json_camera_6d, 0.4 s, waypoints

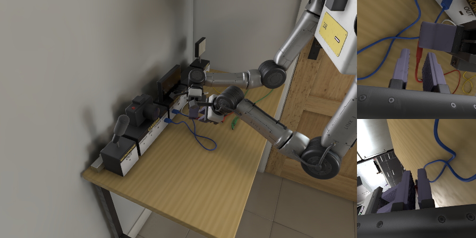R 62 -13 1025, -10 93 -36, 5 36 93, 8. L 103 -12 984, -42 32 85, 12 -91 40, 23. Base. Camera 1493, -2 -78 -62
{"right": {"position": [0.062, -0.013, 1.025], "rotation": [-0.994, -0.074, 0.080, 0.048, 0.364, 0.930], "gripper": 0.008}, "left": {"position": [0.103, -0.012, 0.984], "rotation": [-0.898, -0.271, -0.347, 0.119, -0.908, 0.402], "gripper": 0.023}, "base": [0.000, 0.000, 0.000]}

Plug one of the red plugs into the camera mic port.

{"right": {"position": [0.059, -0.013, 1.025], "rotation": [-0.992, -0.062, 0.112, 0.079, 0.392, 0.917], "gripper": 0.000}, "left": {"position": [0.104, -0.004, 1.012], "rotation": [-0.900, -0.251, -0.357, 0.102, -0.916, 0.387], "gripper": 0.023}, "base": [0.000, 0.000, 0.000]}
